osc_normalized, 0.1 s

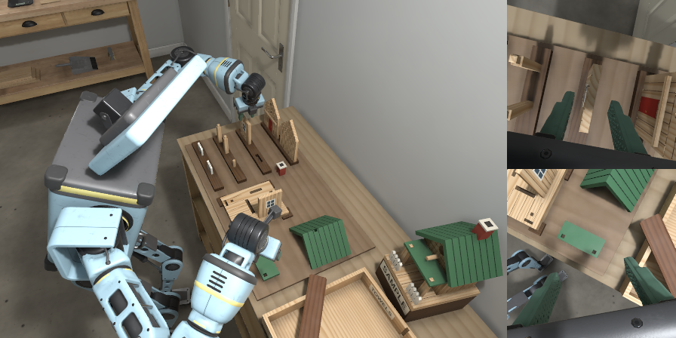R 456 -241 1090, 19 32 -93, 86 -51 0, 80. L 452 450 1003, -12 33 -93, 94 34 0, 43. Base. Camera 397 -718 1923, 5 68 -73, 100 -7 0

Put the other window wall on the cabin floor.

[0.000, 0.000, 0.000, 0.000, 0.000, 0.000, -0.45, -0.003, 0.004, -0.019, 0.000, 0.000, 0.000, 0.21, 0.000, 0.000, 0.000]
